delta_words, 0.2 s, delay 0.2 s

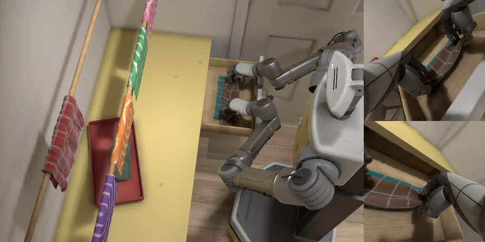R 264 1754 1157, -13 99 7, -87 -15 47, 32, tips 15 27 134, 25 75 135, 6 75 135, -11 76 132. L 239 1751 983, -13 99 8, 84 16 -52, 32, tips 15 -26 134, 25 -74 135, 6 -74 135, -12 -75 132. Base. Camera 2441, 0 88 47, 100 0 0

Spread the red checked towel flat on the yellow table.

R right 8 up 3 tipright 1 open 1t500500500i500501500m500501500r500500500 L right 7 up 2 near 1 tipright 1 close 1t500500500i500500500m500500500r500500500 B500500500
